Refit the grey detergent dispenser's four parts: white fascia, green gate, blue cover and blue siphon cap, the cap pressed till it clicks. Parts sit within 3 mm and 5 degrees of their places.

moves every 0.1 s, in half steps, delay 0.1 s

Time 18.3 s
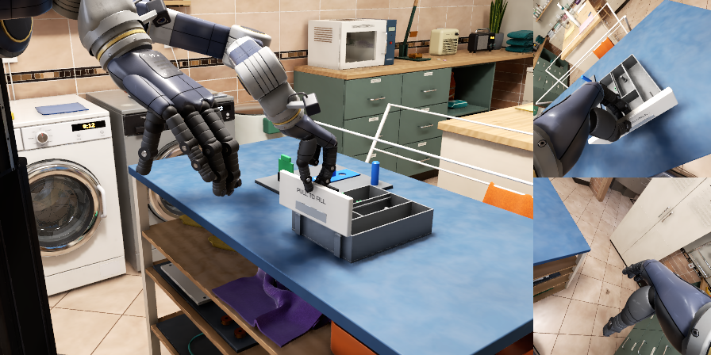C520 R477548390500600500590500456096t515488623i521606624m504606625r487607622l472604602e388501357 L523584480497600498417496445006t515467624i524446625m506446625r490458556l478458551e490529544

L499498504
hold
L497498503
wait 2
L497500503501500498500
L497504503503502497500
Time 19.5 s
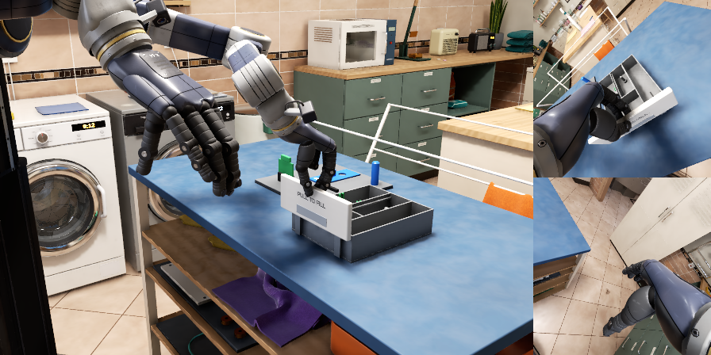C520 R477548390500600500590500456096t515488623i521606624m504606625r487607622l472604602e388501357 L523586481500600500416500446006t515467624i524446625m506446625r490458556l478458551e489529543

L502504504
L500506503
L497510500e501498498
L496510502
L497508503
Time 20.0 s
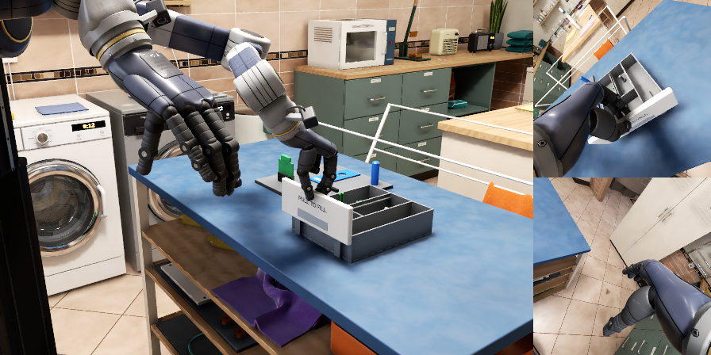C520 R477548390500600500590500456096t515488623i521606624m504606625r487607622l472604602e388501357 L523588481499600500416500446006t515467624i524446625m506446625r490458556l478458551e489530544

L497508503
L499510502
L499510502
L497508503
L497508503
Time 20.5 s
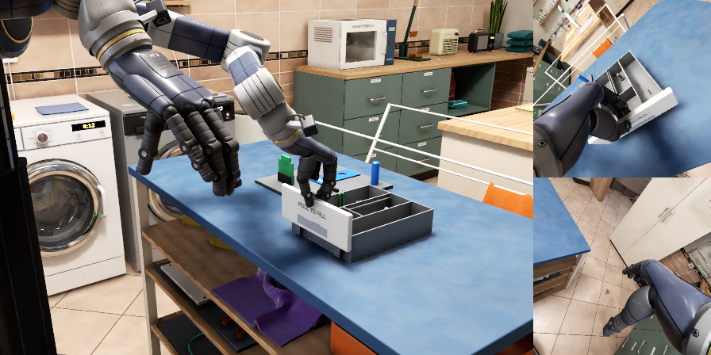C520 R477547390500600500590500456096t515488623i521606624m504606625r487607622l472604602e388501357 L523592481500600500416500446006t515467624i524446625m506446625r490458556l478458551e489531543

L499510502
L499510502
L497508503
L497508503
L497510503
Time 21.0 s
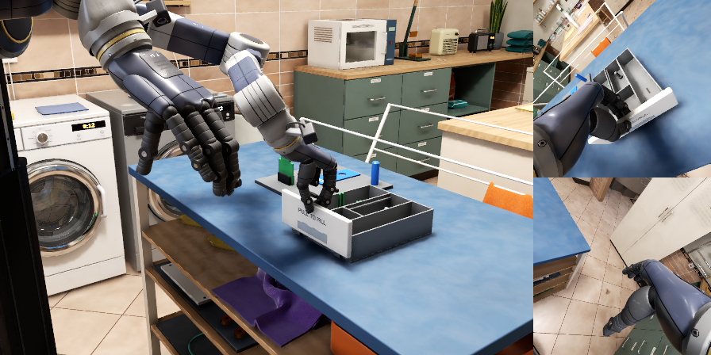C520 R477548390500600500590500456096t515488623i521606624m504606625r487607622l472604602e388501357 L523595481500600500416500446006t515467624i524446625m506446625r490458556l478458551e488533543

L499510502
L499510502
L497508503
L496506502
L499506502
